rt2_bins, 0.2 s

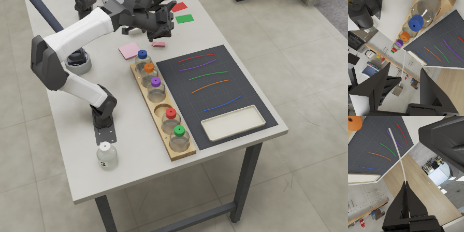R 328 -176 235, 80 16 -58, 14 88 45, 3. L 288 -93 202, 8 -80 -60, 84 37 -39, 75. Camera 114 -1186 1096, 14 61 -78, 97 -23 -1

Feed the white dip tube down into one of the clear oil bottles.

0 121 132 132 142 114 118 248 132 127 129 120 122 122 0
